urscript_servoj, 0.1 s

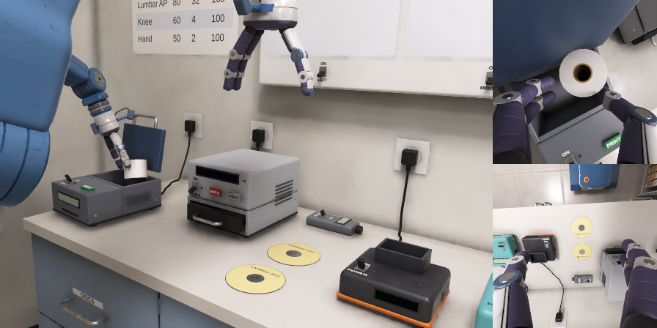R joints 162 0 78 0 -82 -90, 546 -225 382, 0 0 -100, 0 100 0, 126, tips 0 -75 146, 12 74 147, -12 74 147. L joints 124 22 60 12 -55 36, 697 344 135, 23 -32 -92, -49 -85 17, 59, tips 0 40 145, 12 -36 147, -12 -36 146. Torso joints 735. Camera -65 -628 409, 79 57 -22, 59 -81 3
servoj([2.8200, 0.0006, 1.3694, -0.0004, -1.4339, -1.5709]) # right
rq_move(0) # right
set_thumb([0.000, -0.075, 0.146]) # right
set_index([0.012, 0.074, 0.147]) # right
set_middle([-0.012, 0.074, 0.147]) # right
servoj([2.1665, 0.3890, 1.0429, 0.2133, -0.9652, 0.6220]) # left
rq_move(136) # left
set_thumb([0.000, 0.040, 0.145]) # left
set_index([0.012, -0.036, 0.147]) # left
set_middle([-0.012, -0.036, 0.146]) # left
set_torso([0.735])

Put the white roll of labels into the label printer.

servoj([2.8159, 0.0004, 1.3647, -0.0004, -1.4358, -1.5708]) # right
servoj([2.0783, 0.3787, 0.9027, 0.3009, -1.0983, 0.4693]) # left
rq_move(141) # left
set_thumb([0.000, 0.038, 0.145]) # left
